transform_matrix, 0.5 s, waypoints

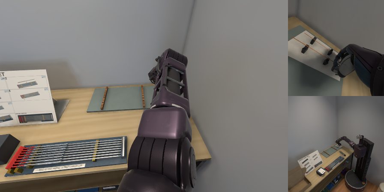R 106 -693 792, 1 0 -100, -97 -26 0, 0, tips 15 35 90, 17 43 92, 5 37 55, -8 35 49, -18 35 44. Base. Head -72 42. Camera 75 -84 1329, 23 -70 -67, -95 -31 0
matrix: 0.256 -0.967 0.006 0.106 -0.967 -0.256 -0.002 -0.693 0.003 -0.005 -1.000 0.792; gripper: 0.000; thumb: 0.015 0.035 0.090; index: 0.017 0.043 0.092; middle: 0.005 0.037 0.055; ring: -0.008 0.035 0.049; little: -0.018 0.035 0.044
base: 0.000 0.000 0.000
head: -1.256 0.735

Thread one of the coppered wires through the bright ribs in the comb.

matrix: 0.261 -0.965 0.015 0.098 -0.965 -0.261 0.009 -0.642 -0.005 -0.016 -1.000 0.847; thumb: 0.015 0.039 0.088; index: 0.017 0.041 0.090; middle: 0.005 0.037 0.056; ring: -0.008 0.035 0.050; little: -0.018 0.034 0.045
head: -1.254 0.735
